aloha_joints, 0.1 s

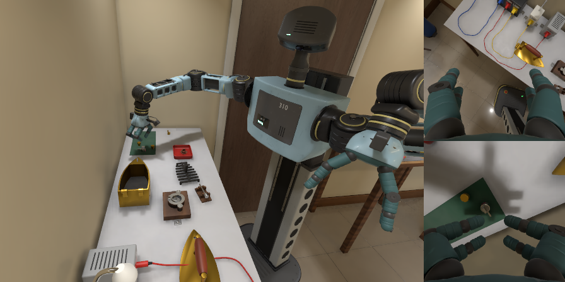R joints 73 77 -79 95 81 -81 -22, 476 -442 76, 9 -6 -99, 76 65 3, 26, tips 18 -21 109, 19 21 109, -19 22 109, -19 -22 109. L joints 70 120 -32 139 -68 86 -46, 316 375 318, 43 8 -90, 27 -96 4, 112, tips 19 66 131, 19 -66 131, -19 -66 131, -19 66 131. Torso joints 661. Base. Camera 720 496 583, -51 -73 -46, -84 53 10
[1.218, 2.102, -0.565, 2.432, -1.193, 1.507, -0.806, 1.00, 0.019, 0.066, 0.131, 0.019, -0.066, 0.131, -0.019, -0.066, 0.131, -0.019, 0.066, 0.131, 1.273, 1.336, -1.383, 1.656, 1.407, -1.407, -0.382, 0.23, 0.018, -0.021, 0.109, 0.019, 0.021, 0.109, -0.019, 0.022, 0.109, -0.019, -0.022, 0.109, 0.661, 0.000, 0.000, 0.000]

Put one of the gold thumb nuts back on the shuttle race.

[1.217, 2.101, -0.564, 2.432, -1.194, 1.508, -0.805, 1.00, 0.019, 0.066, 0.131, 0.019, -0.066, 0.131, -0.019, -0.066, 0.131, -0.019, 0.066, 0.131, 1.241, 1.368, -1.378, 1.483, 1.430, -1.336, -0.768, 0.23, 0.018, -0.021, 0.109, 0.019, 0.021, 0.109, -0.019, 0.021, 0.109, -0.019, -0.021, 0.109, 0.661, 0.000, 0.000, 0.000]
